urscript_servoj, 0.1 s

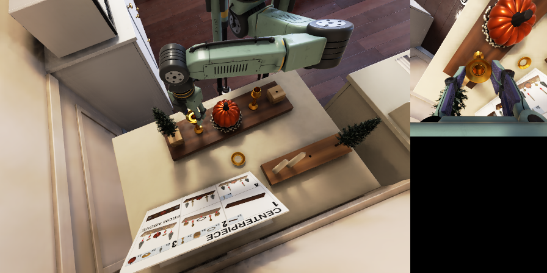R joints -41 112 76 114 -115 -94 -57, 613 -150 168, 0 0 -100, 34 94 0, 52. Torso joints 618. Base. Camera 906 7 754, -34 -16 -93, -15 98 -12
servoj([-0.7095, 1.9470, 1.3226, 1.9868, -2.0151, -1.6360, -0.9968])
rq_move(144)
set_torso([0.618])
set_base([0.000, 0.000, 0.0000])

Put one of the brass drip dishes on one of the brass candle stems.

servoj([-0.7095, 1.9307, 1.3412, 2.0036, -1.9931, -1.6203, -1.0041])
rq_move(162)
set_base([0.000, 0.000, -0.0001])
